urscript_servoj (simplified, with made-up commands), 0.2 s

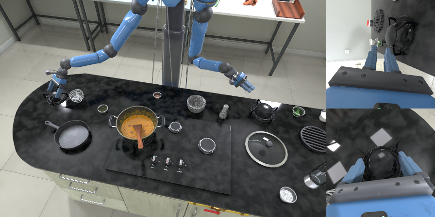R joints 48 37 60 16 -55 158, 596 -718 892, 61 -35 -71, -50 -87 0, 88. L joints 47 -10 127 -24 -50 113, 352 606 981, 38 86 -34, -14 -32 -94, 22. Torso joints 650. Base. Camera 1441 230 1959, -63 -12 -77, -21 98 1
right: servoj([0.8398, 0.6503, 1.0436, 0.2713, -0.9527, 2.7519])
right: rq_move(16)
left: servoj([0.8123, -0.1787, 2.2081, -0.4254, -0.8764, 1.9772])
left: rq_move(195)
set_torso([0.650])
set_base([0.000, 0.000, 0.0000])

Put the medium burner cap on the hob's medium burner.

right: servoj([0.8425, 0.6504, 1.0460, 0.2795, -0.9594, 2.7517])
right: rq_move(95)
